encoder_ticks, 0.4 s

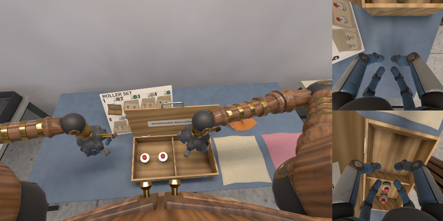R joints 54 74 -127 144 50 -83 -49, 334 -154 167, 0 0 -100, -84 54 0, 60, tips 0 -40 179, 40 0 179, 0 40 179, -40 0 179. L joints 78 86 -131 141 -126 69 -64, 359 321 158, 0 -1 -100, -71 -71 1, 33, tips 0 27 179, 27 0 179, 0 -26 178, -27 0 179. Torso joints 494. Base. Camera 103 -4 923, 52 -4 -86, -7 -100 0
2658,2895,601,3688,2621,1107,1494,60,0,-40,179,40,0,179,0,40,179,-40,0,179,2933,3025,557,3649,612,2828,1324,33,0,27,179,27,0,179,0,-26,178,-27,0,179,494,0,0,2048

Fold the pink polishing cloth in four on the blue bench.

2679,2921,588,3693,2623,1134,1446,60,0,-40,179,39,0,178,0,40,179,-40,0,179,2933,3025,557,3649,612,2829,1325,33,0,26,179,27,0,179,0,-27,178,-27,0,179,494,0,0,2048
